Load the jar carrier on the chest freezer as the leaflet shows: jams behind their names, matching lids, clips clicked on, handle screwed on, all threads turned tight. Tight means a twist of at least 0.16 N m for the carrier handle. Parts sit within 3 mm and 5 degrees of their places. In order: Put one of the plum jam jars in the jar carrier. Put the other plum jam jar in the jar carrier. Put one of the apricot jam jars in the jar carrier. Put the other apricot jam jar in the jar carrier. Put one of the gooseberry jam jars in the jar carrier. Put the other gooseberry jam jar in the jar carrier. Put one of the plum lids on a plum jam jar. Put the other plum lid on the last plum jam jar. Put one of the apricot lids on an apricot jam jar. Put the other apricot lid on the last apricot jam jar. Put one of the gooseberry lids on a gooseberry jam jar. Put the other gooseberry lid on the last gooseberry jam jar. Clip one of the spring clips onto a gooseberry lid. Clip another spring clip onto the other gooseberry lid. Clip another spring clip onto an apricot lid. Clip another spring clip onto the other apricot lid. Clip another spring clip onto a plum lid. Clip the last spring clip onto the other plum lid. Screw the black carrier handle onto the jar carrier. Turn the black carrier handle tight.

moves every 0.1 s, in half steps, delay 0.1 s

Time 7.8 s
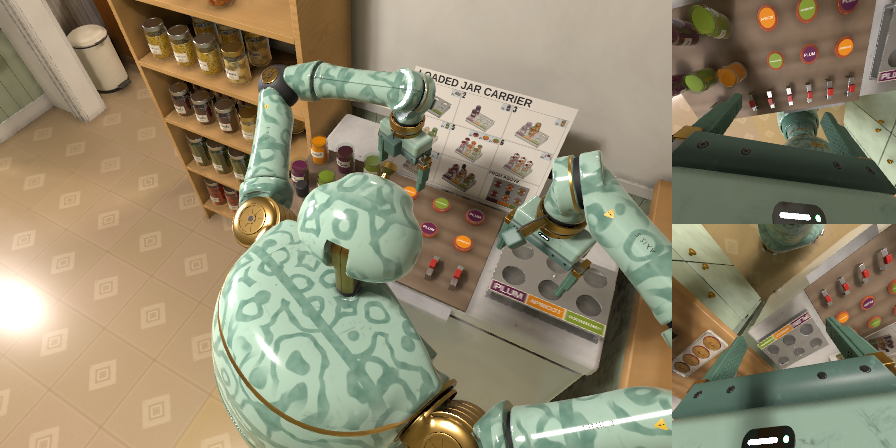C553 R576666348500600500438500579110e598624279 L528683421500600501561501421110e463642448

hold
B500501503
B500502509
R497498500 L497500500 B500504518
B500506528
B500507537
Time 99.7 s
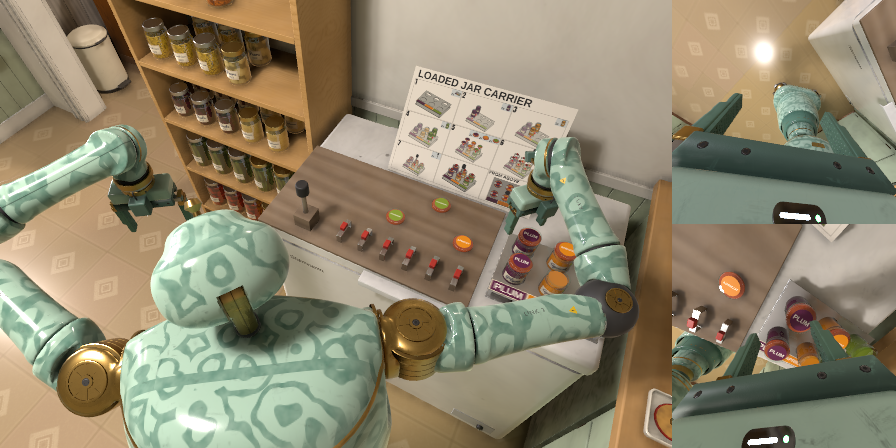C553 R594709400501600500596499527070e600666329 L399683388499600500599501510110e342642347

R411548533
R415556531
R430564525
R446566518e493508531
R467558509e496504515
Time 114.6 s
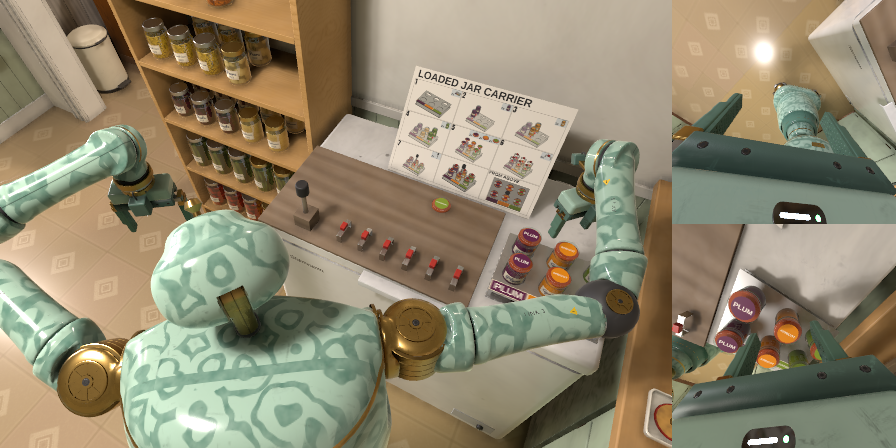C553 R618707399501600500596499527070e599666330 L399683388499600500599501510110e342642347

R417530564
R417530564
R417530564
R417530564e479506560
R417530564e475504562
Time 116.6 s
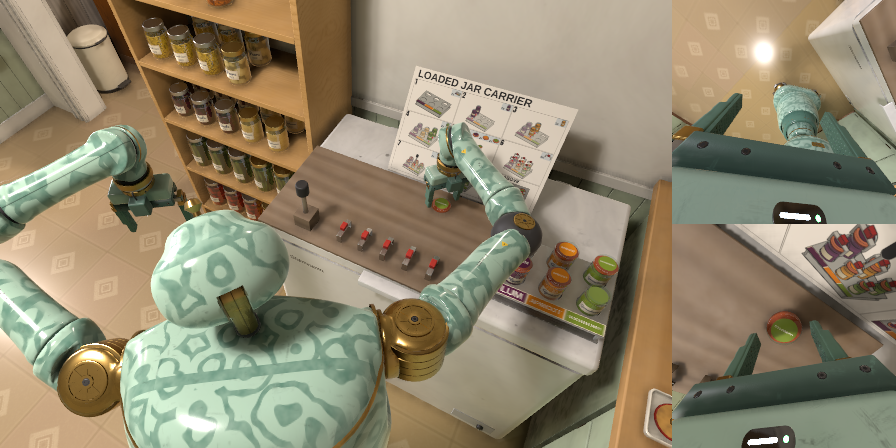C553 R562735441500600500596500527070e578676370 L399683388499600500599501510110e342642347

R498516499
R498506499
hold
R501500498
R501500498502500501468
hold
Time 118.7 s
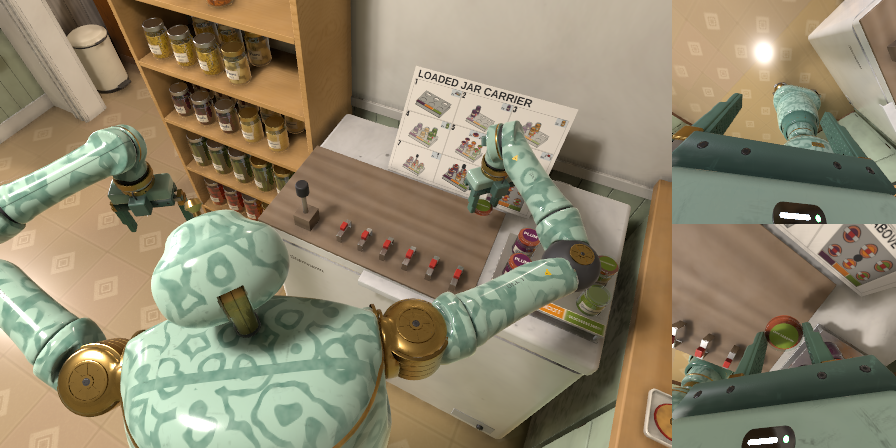C553 R585713416500600501596500527050e596667342 L399683388499600500600501510110e342642347

R569484419
R570484418
R570482418
R569484419
R569484419
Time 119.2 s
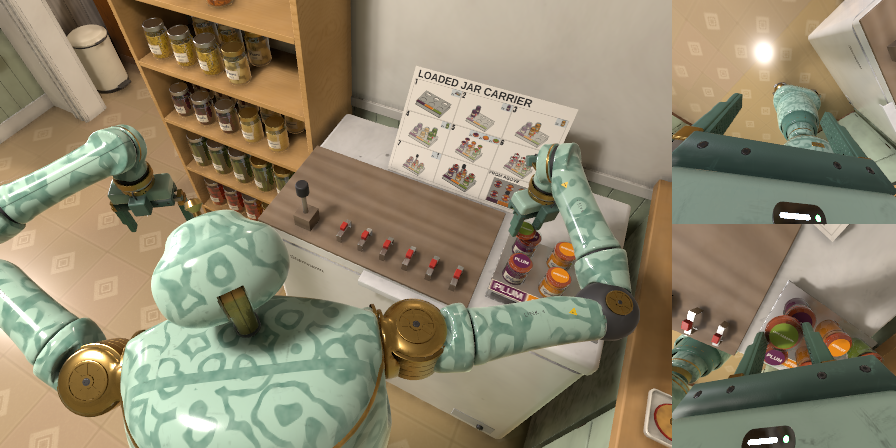C553 R604709394500600501596500528050e601666320 L399683388499600500600501510110e342642347

R570486421
R570488421
R569494419e495498444
R569500419e494500448
R563512427e493500455
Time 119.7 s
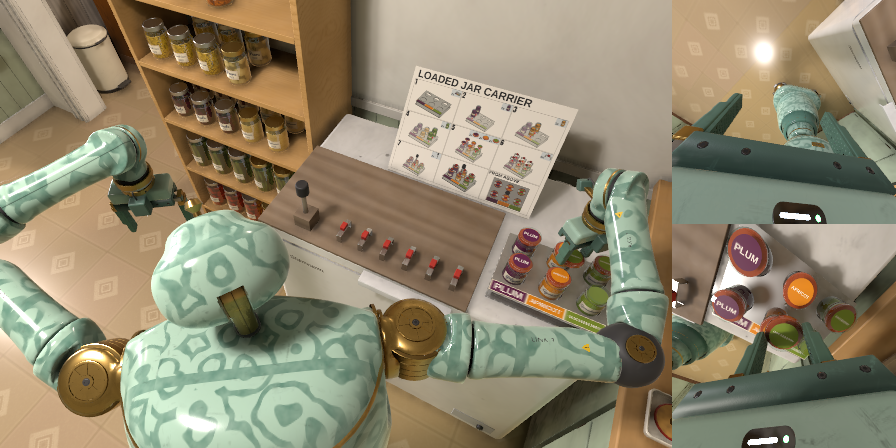C553 R621706375500600501596500528050e600664306 L399683388499600500600501510110e342642347

R554522438e494500466
R536530460e495506478
R517532480
R506520492
hold
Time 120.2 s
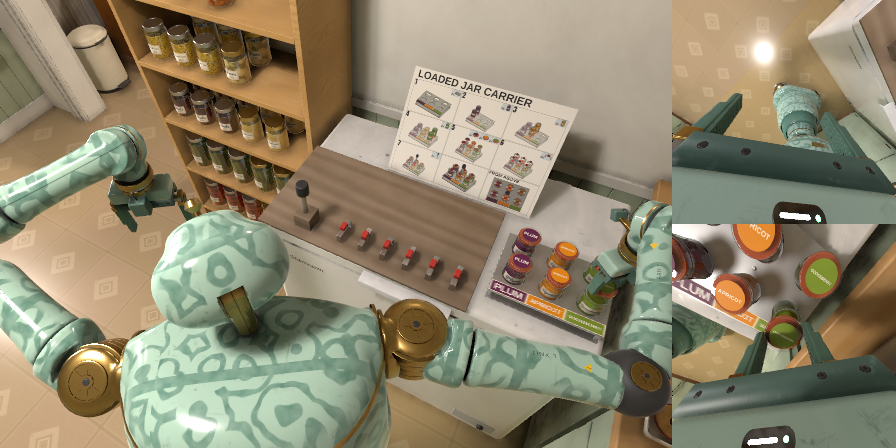C553 R633713361500600500596500527050e598666297 L399683388499600500599501510110e342642347

hold
hold
R502506501
R502514501
R502520501
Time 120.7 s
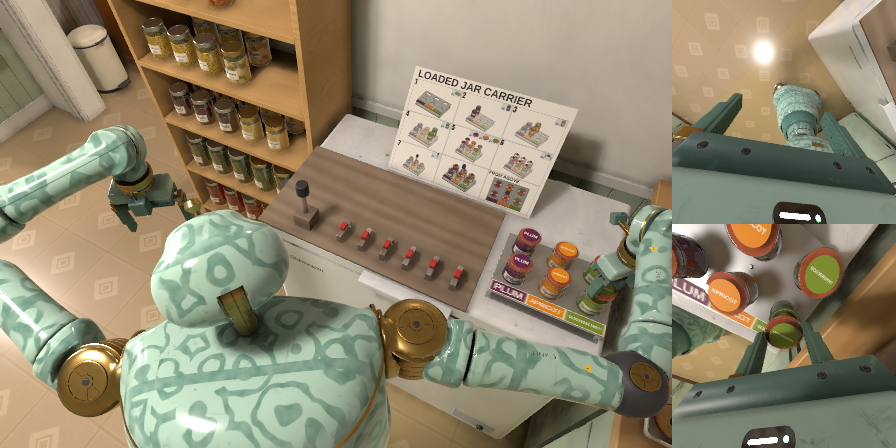C553 R634715361500600500596500527050e598666297 L399683388499600500600501510110e342642347

R500520500
R500512500
R500506500500500500514
hold
hold
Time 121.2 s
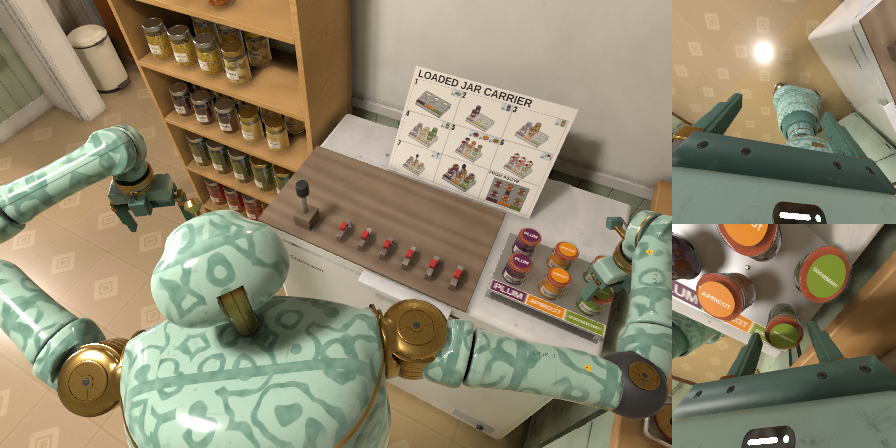C553 R634718361500600500596500528064e598667298 L399683388499600500600501510110e342642347

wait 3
R497478497
R492456501500498500474
R471440507500488500500e500486500
R448436516500478500500
R424454523500476500500
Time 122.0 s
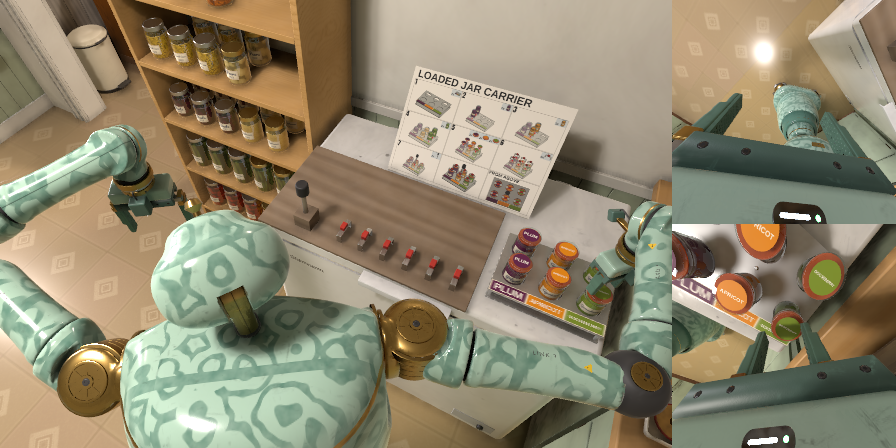C553 R629708362500600501594500533038e598664297 L399683388499600500599501510110e342642347

R406476526499474502500
R399494528499474502500e502506507
R398508530499474502500e504514514
R398518530499474502500e506516518
R396524529500474503500
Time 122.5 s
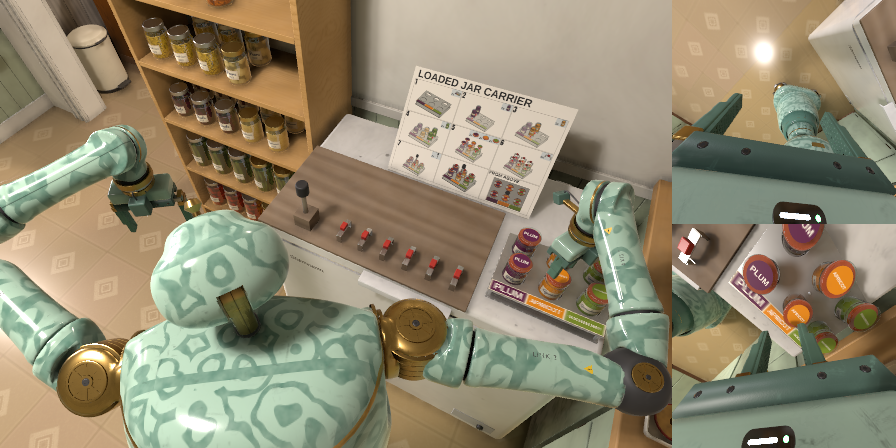C553 R604705370501600500584499555038e599665299 L399683388499600500599501510110e342642347

R398526530500474503500
R399530528500474503500
R399532528500474503500
R402536528502474501500
R412540526502474501500e503510559
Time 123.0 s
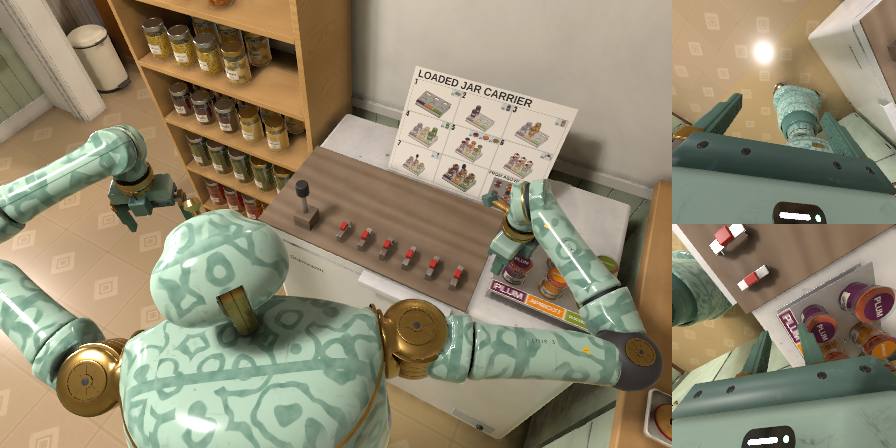C553 R577713378501600500568500573038e601666311 L399683388499600500600501510110e342642347

R425542521500474503500
R450540513500474503500
R472534506500476503500
R486520501502484501500
hold
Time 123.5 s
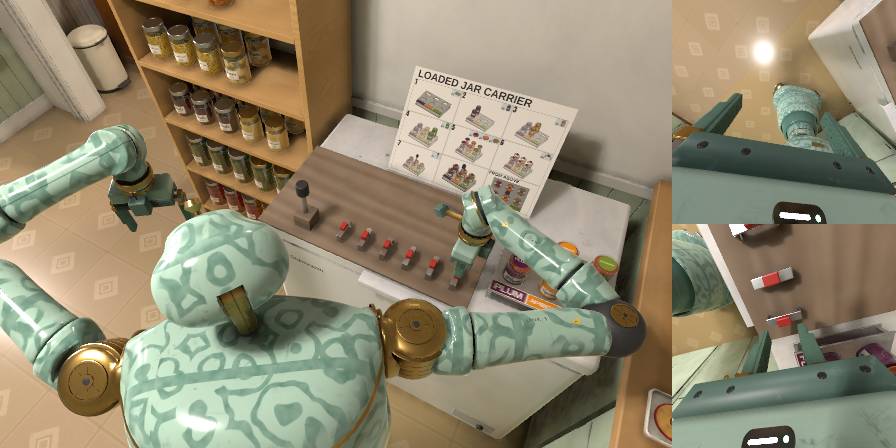C553 R563723382500600500550500587038e601667320 L399683388499600500600501510110e342642347

R498502499
hold
R501502498
R502516501
R503532503
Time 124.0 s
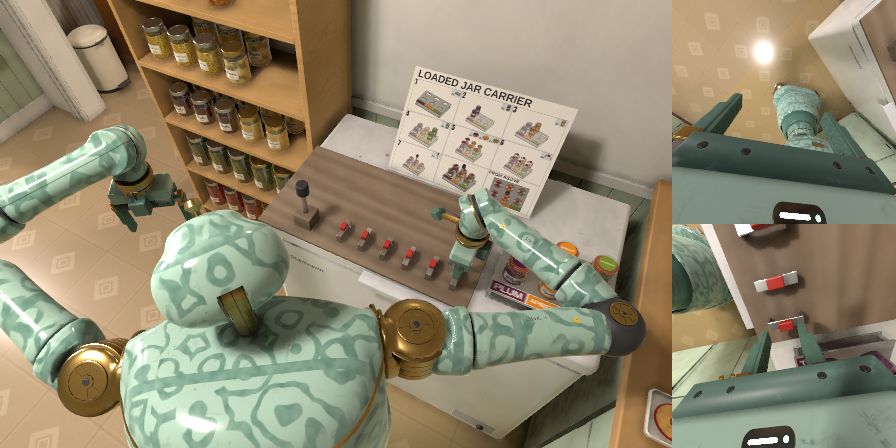C553 R563724382500600500548500587038e601667320 L399683388499600500600501510110e342642347

R503534503500502500500
R500528500
R498518499
hold
R501502498
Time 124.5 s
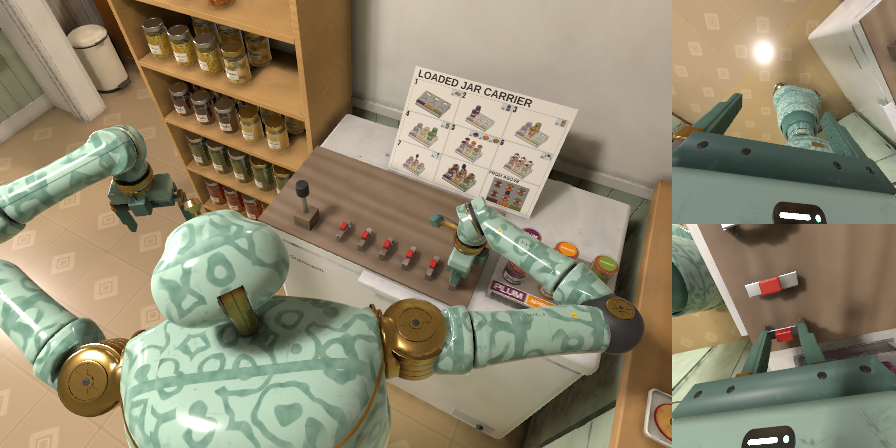C553 R563732383500600500549500587038e601667321 L399683388499600500599501510110e342642347

hold
R500500500500500500472
hold
hold
hold
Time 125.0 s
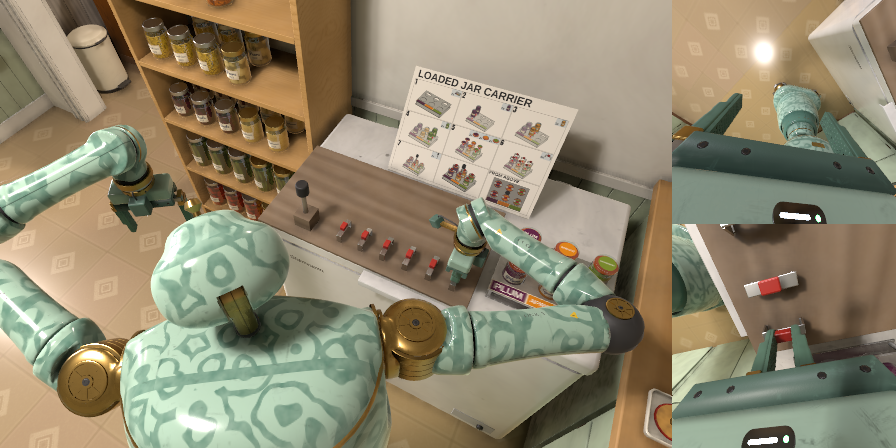C553 R563732383500600500549500587021e601667321 L399683388499600500600501510110e342642347

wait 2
R501480498500516500500
R501456498500532500500
R508436496500536500500
R518426494500536500500
R529426490498538499500
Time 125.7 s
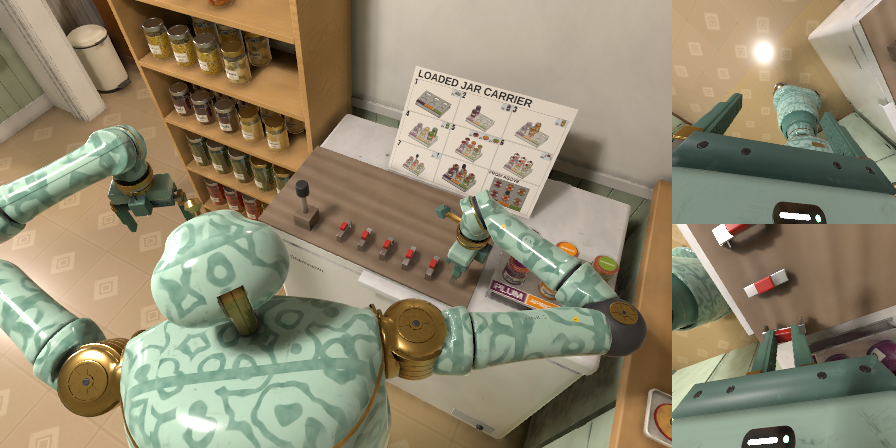C553 R564721382500600501567499574021e601667318 L399683388499600500599501510110e342642347

R541430487498538499500e501504480
R555442483498538499500
R566454479498536499500
R573466477498536499500
R577474475500538500500
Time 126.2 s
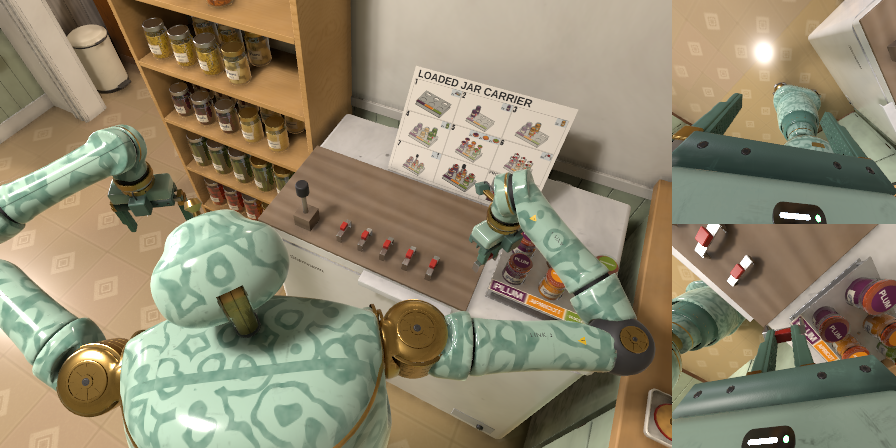C553 R578705378500600500589500546021e600667309 L399683388499600500600501510110e342642347

R580484475500538500500
R581492474498538499500
R583498475498538499500e494500472
R582500476500536497500e495504475
R580502475500536497500e497506482
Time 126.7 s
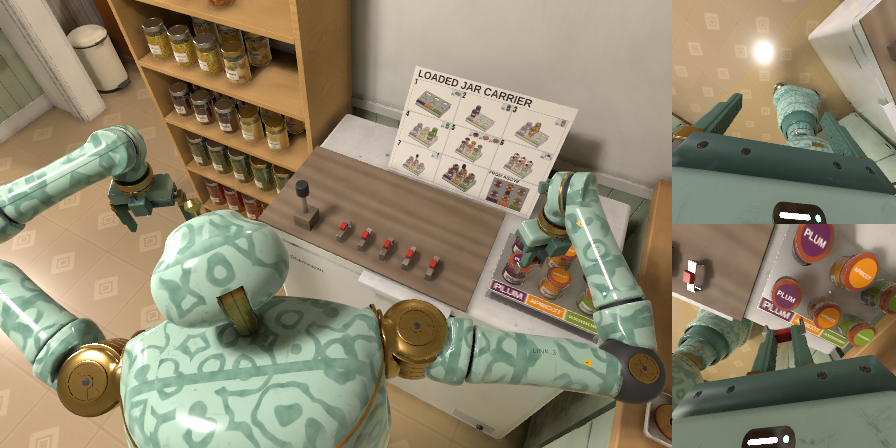C553 R600703371499600500599501512021e599666300 L399683388499600500599501510110e342642347

R581502474498538499500
R581504474500538500500
R581506474500538497500
R583506475500538497500
R577508475500536497500
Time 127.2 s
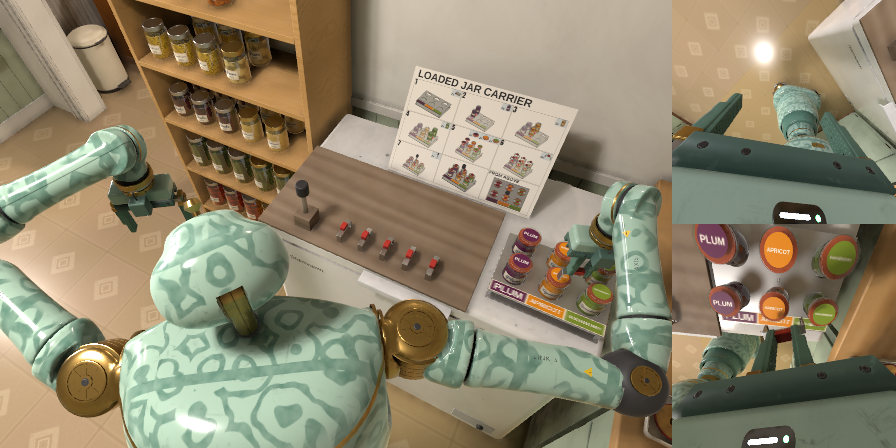C553 R622703365499600500597501477021e599666298 L399683388499600500600501510110e342642347

R563510480500536497500e501510506
R543510486500534497500
R522506495498522499500
hold
hold
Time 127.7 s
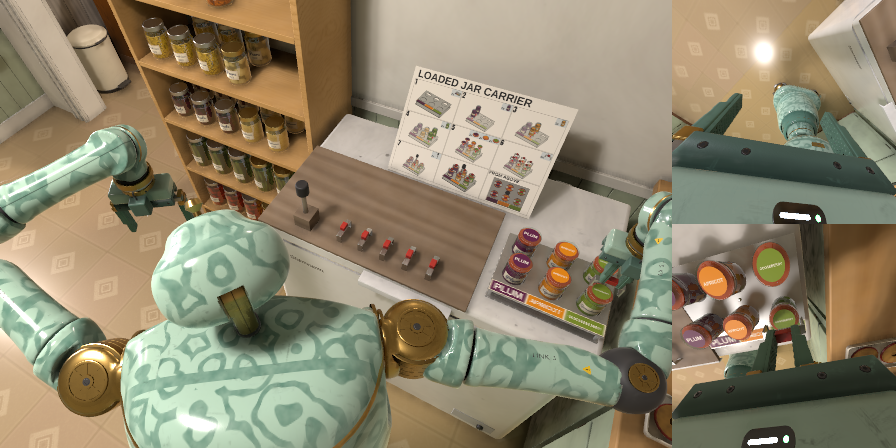C553 R634706361500600500588500452021e599667299 L399683388499600500599501510110e342642347

hold
R500510500
R499522502
R499534502502502501500
R498538499
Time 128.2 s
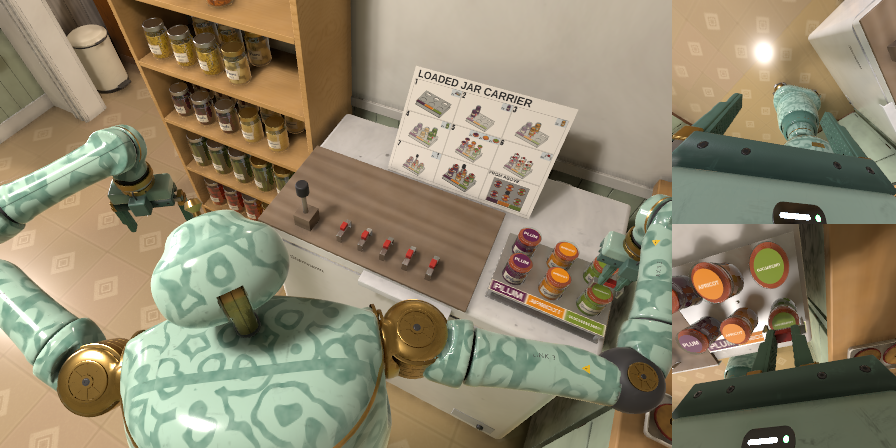C553 R634709361500600499587500451021e599668299 L399683388499600500600501510110e342642347

R500530497
R498520499
R500516500
R500516500
R501518498
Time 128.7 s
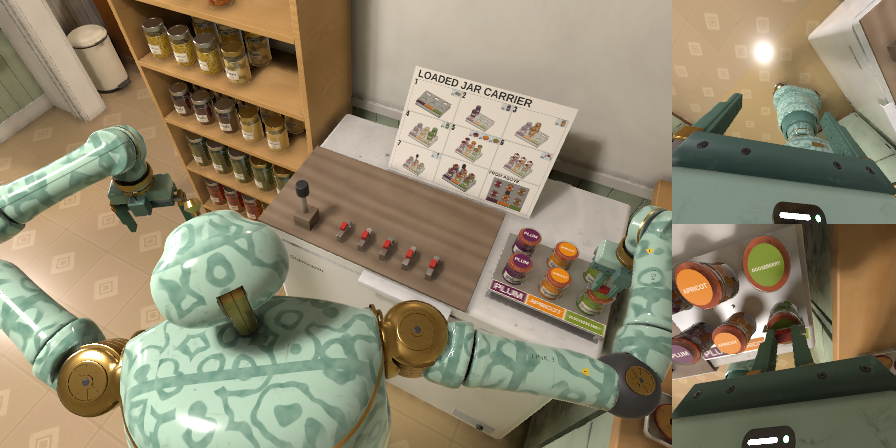C553 R634715361500600501587500451021e599670298 L398683388499600500600501510110e342642347

R501520498
R501514498
R501506498
R501498498
R500490500
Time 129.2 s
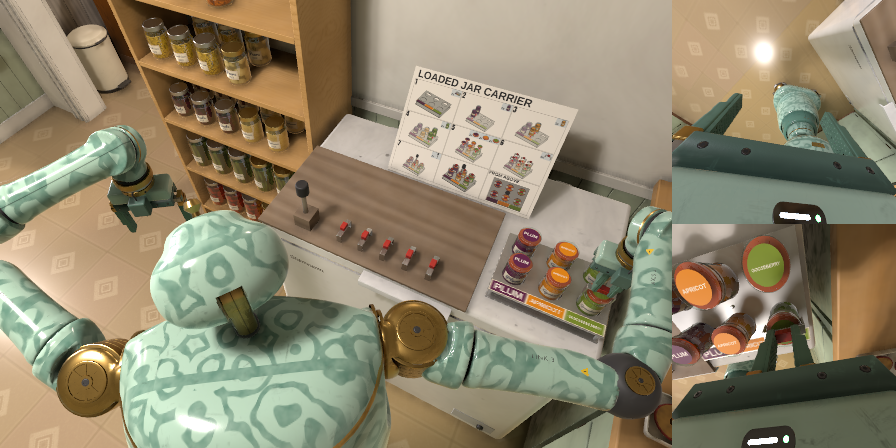C553 R634716361500600500587500451021e599670298 L399683388499600500599501510110e342642347

R498488499
hold
hold
hold
R501502498e500506500
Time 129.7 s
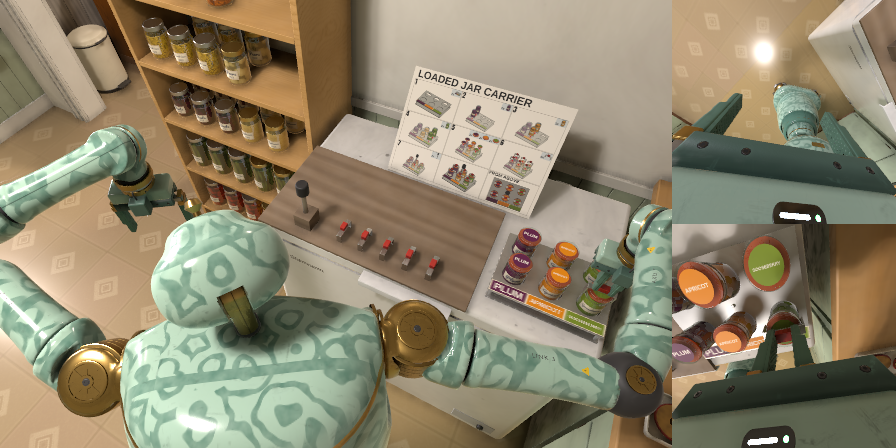C553 R634714361500600500587500451021e599669298 L399683388499600500599501510110e342642347

R500504497e500508500
R498504499e500504500
R498502499500500500513e500502500
hold
hold
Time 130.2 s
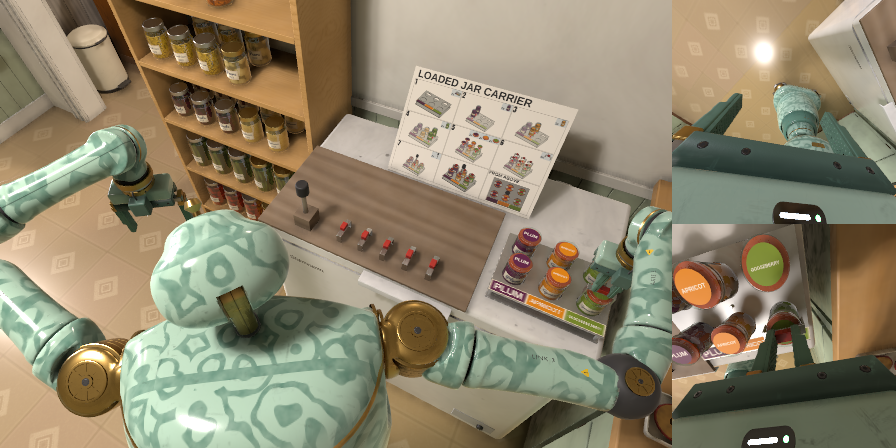C553 R634716361500600500587500451034e599671298 L399683388499600500600501510110e342642347

hold
R500500500
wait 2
R498480499
R494456501500496500504
R481438505498484499500
R464434512498470499500
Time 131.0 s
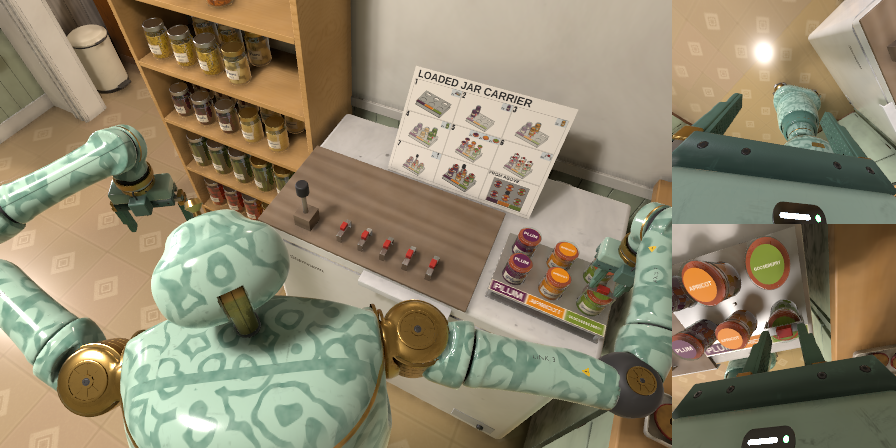C553 R633709361500600500588500453038e599667298 L399683388499600500599501510110e342642347

R446446518500464500500e500484503
R431464524500462500500e500494503
R423486527500462500500e500500503
R417500528500462503500e502504510
R417512528500462503500
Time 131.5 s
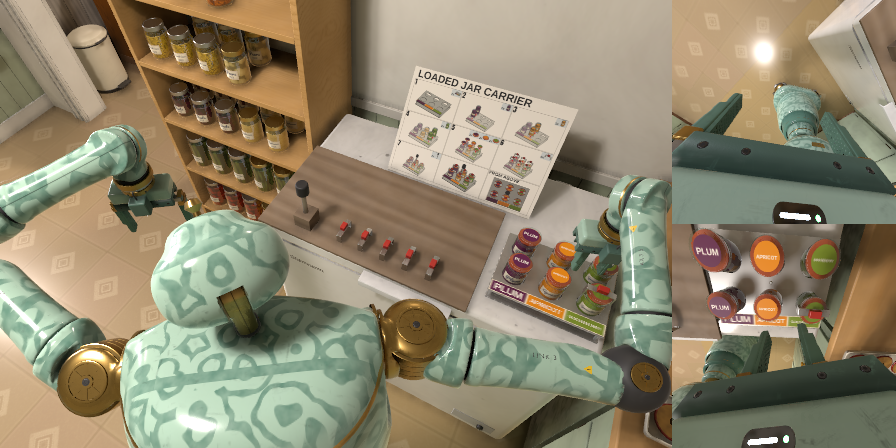C553 R616699367501600500599499485038e599665299 L399683388499600500599501510110e342642347

R419520526500462503500
R419524526499462502500
R422526526500462500500
R422528526502462501500
R422528526500462503500e505512535
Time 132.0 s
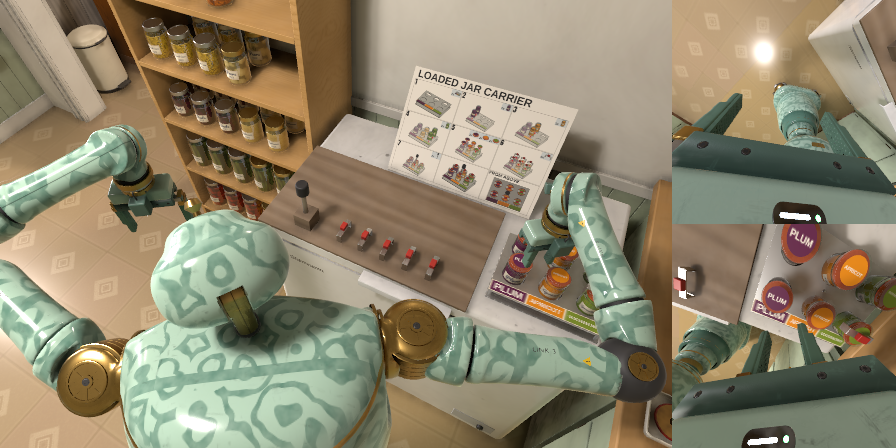C553 R596704374501600500598499518038e600666303 L399683388499600500599501510110e342642347

R422528526500462503500
R422528526500462503500
R422530526500464503500
R423528527502464501500
R424528526502462501500
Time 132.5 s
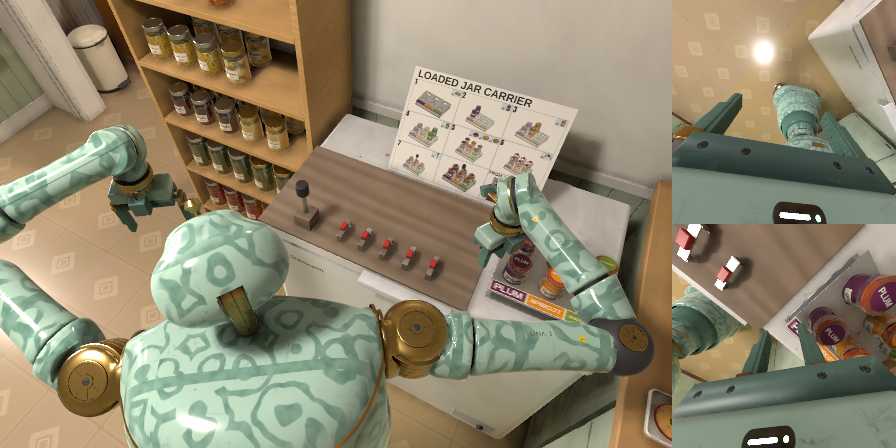C553 R573713382500600499584500554038e601667317 L399683388499600500599501510110e342642347

R423530525502462501500
R423532525500462503500
R427530526500464503500
R442528520502462501500
R461522512502464501500
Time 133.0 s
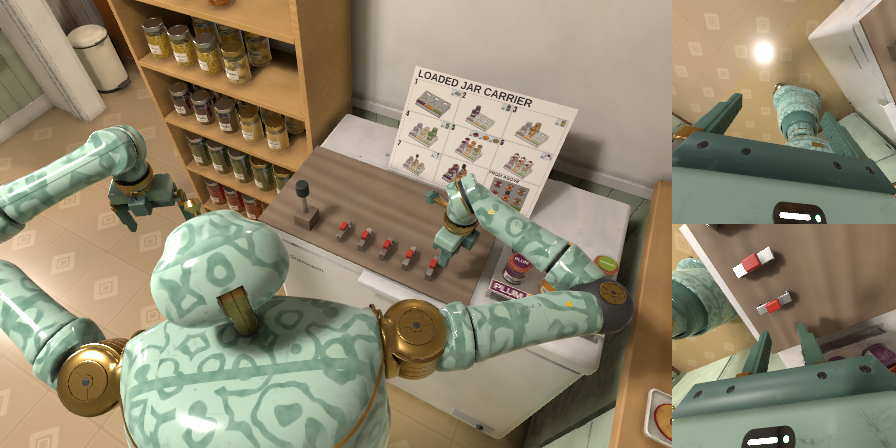C553 R553721389500600500560500580038e599667334 L399683388499600500599501510110e342642347

R481512505500478500500
hold
hold
hold
R499516502
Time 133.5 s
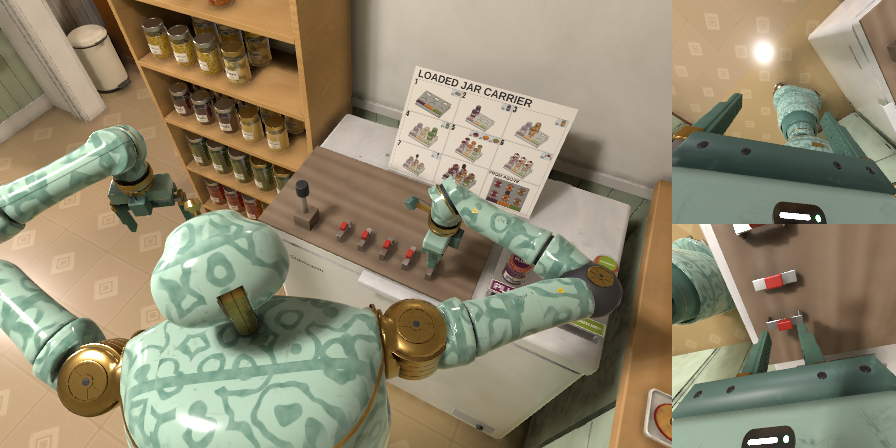C553 R549724390500600500549500587038e598667336 L399683388499600500600501510110e342642347

R499532502
R500536500
R500530500
R500518500
R500506500
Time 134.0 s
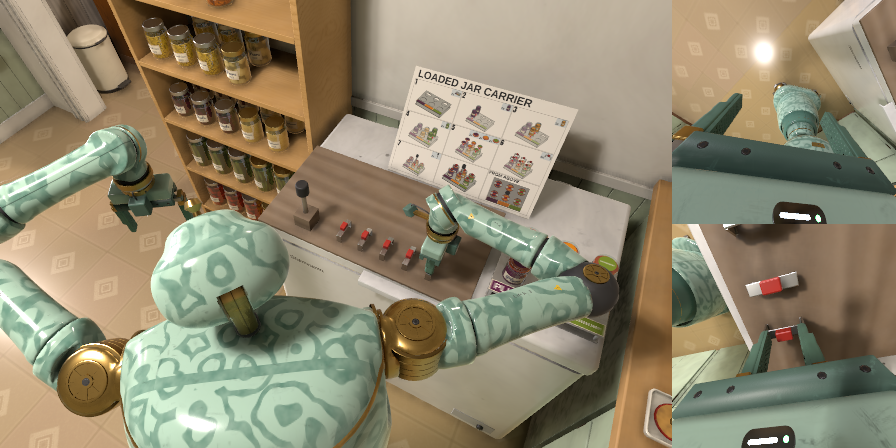C553 R549732390501600500549500587038e598669337 L399683388499600500599501510110e342642347

R501502498502500501500
hold
hold
R498500499500500500472
hold
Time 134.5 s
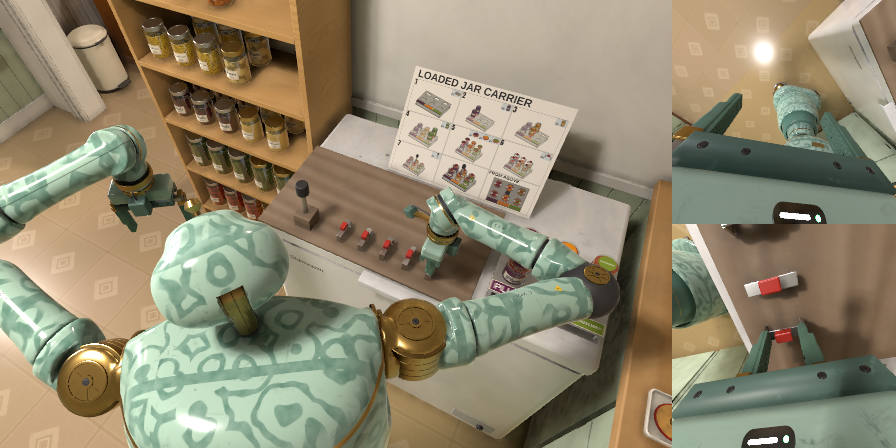C553 R549732390500600500549500587038e598669337 L399683388499600500599501510110e342642347

hold
hold
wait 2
R501478498499516502500
R504454498499532502500
R514432499500538500500
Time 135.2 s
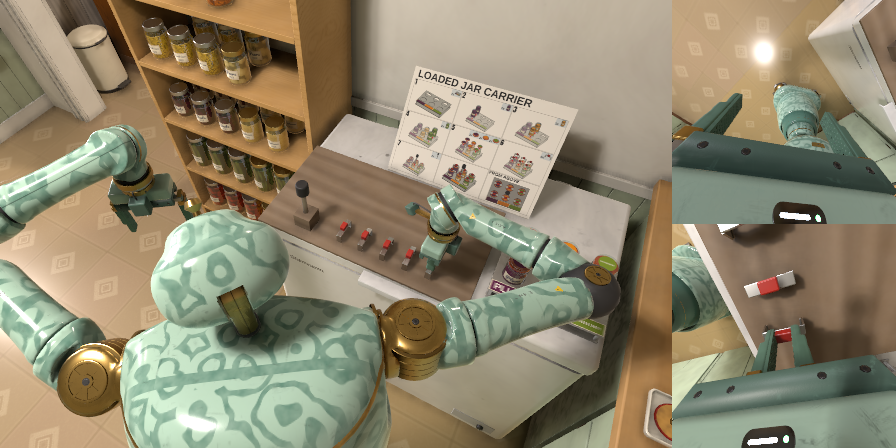C553 R550727390499600500559500581021e598668336 L399683388499600500600501510110e342642347

R530420499500538497500
R552422494498538499500
R572430492498538499500
R589446490498536499500
R598462488498536499500e508506450
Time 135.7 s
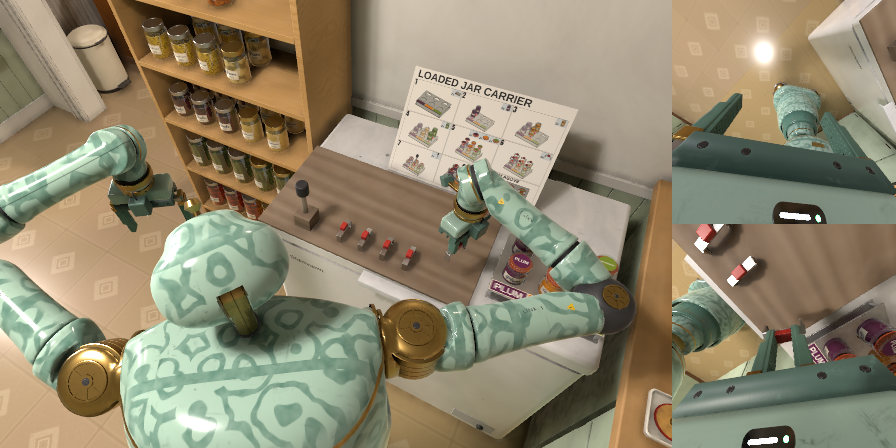C553 R565708389499600500583500556021e600666326 L399683388499600500600501510110e342642347

R602476486501538498500e505508453
R605484486500538497500e503508456
R608492485500538497500
R608498485500538497500
R607498487500538497500
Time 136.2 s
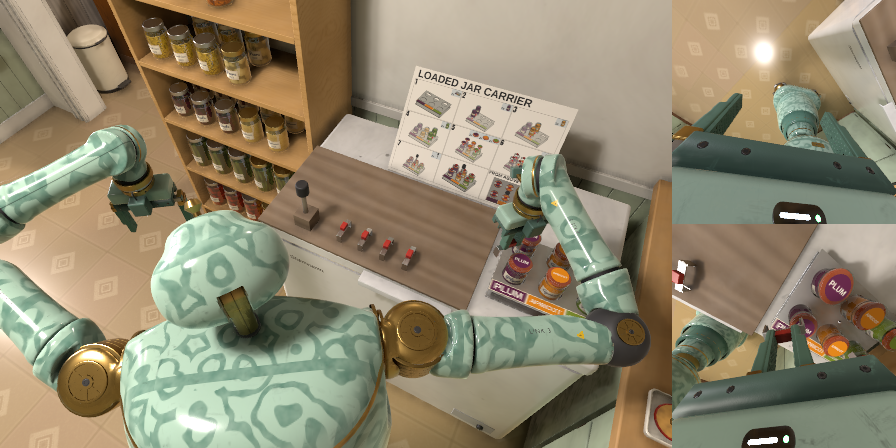C553 R590704385499600500596501526021e601667316 L399683388499600500600501510110e342642347

R610498487500538497500
R610498487500536497500e501504496
R608498485500538497500
R608500485500538497500
R608502485500538497500
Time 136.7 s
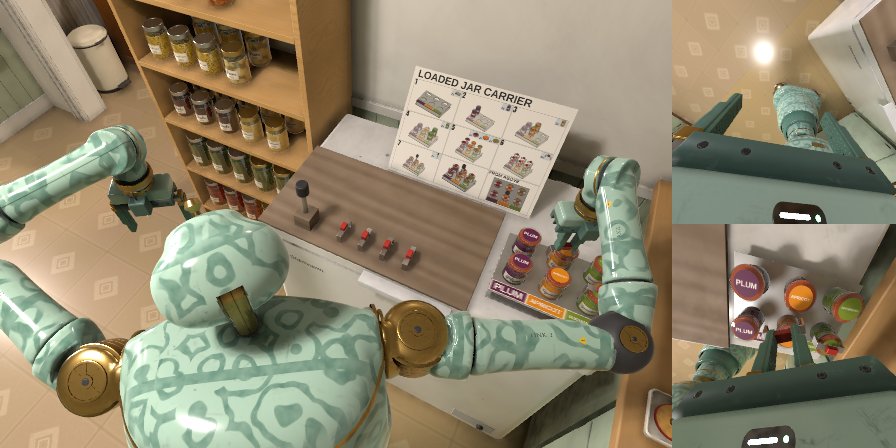C553 R622704381499600500599501487021e601667314 L399683388499600500600501510110e342642347

R601502487500538497500
R591502487500538497500
R570506490500536497500
R549506494500534497500
R527504496500522497500
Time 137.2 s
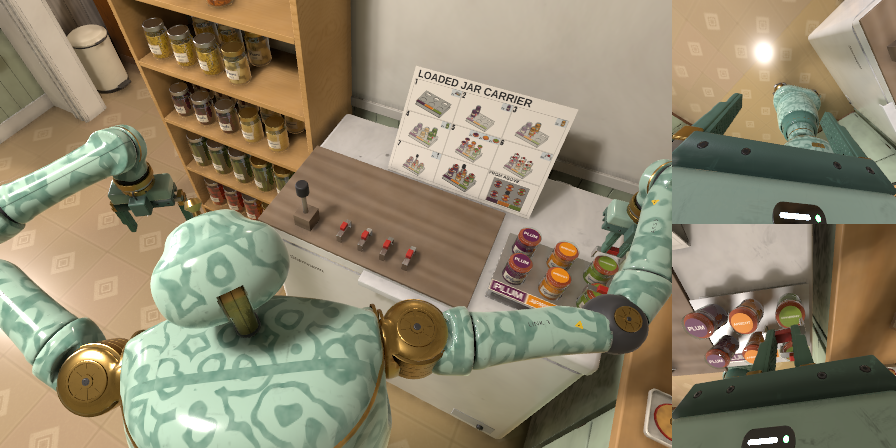C553 R642705379499600500589501454021e601665322 L399683388499600500600501510110e342642347

R510502498500508497500
hold
hold
R498512499
R497524500
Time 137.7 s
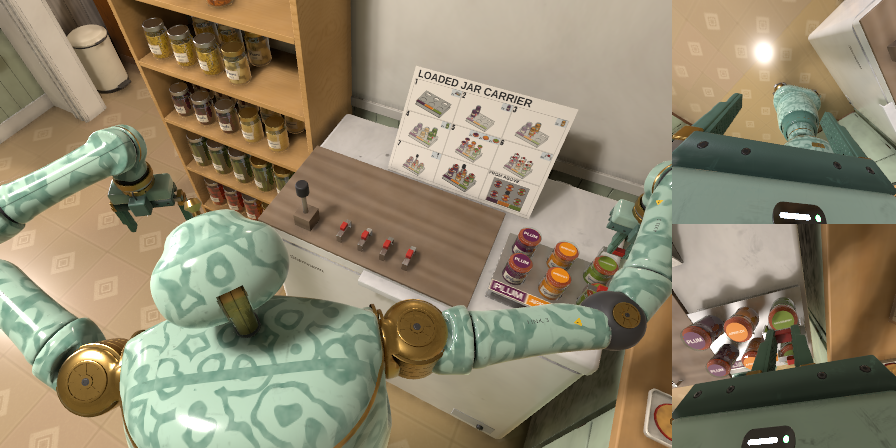C553 R643707379500600500587500451021e601666321 L399683388499600500600501510110e342642347

R497534500
R498538499
R500530497
R500520497
R498516499
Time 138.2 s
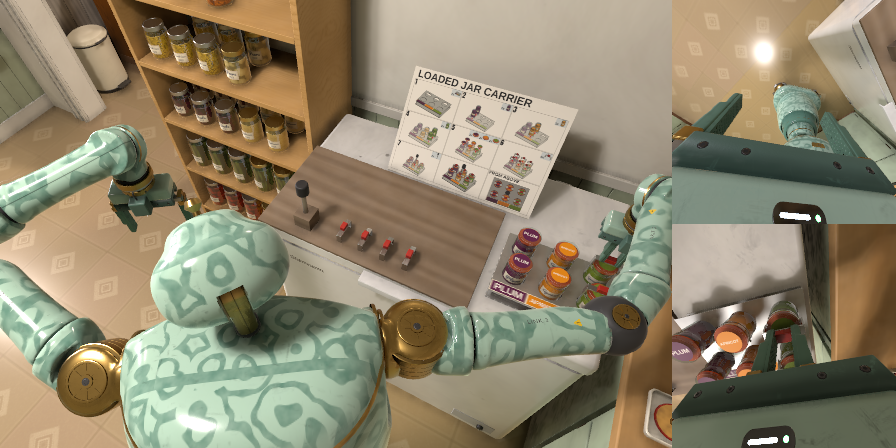C553 R643715378500600500587500451021e601666320 L399683388499600500600501510110e342642347

R500516500
R500520500
R500522500
R500514500
R503508500
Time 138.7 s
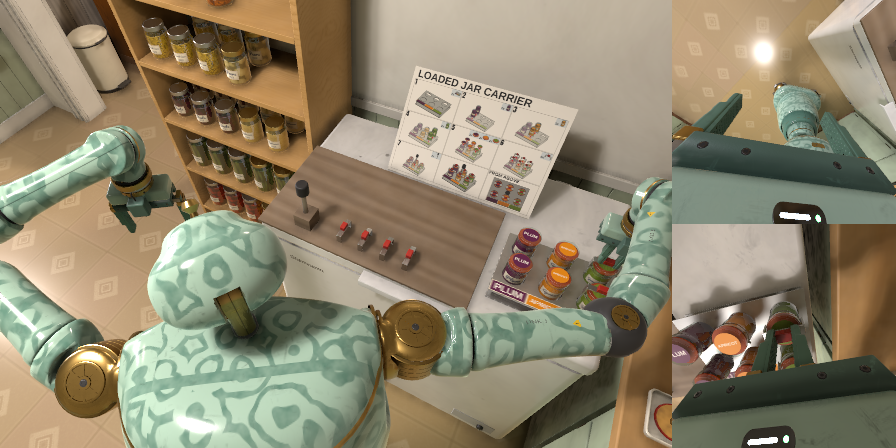C553 R643716378501600500587500451021e601666320 L398683388499600500600501510110e342642347

R503498500e502506501
R500492500e500506503
R500490500
hold
hold
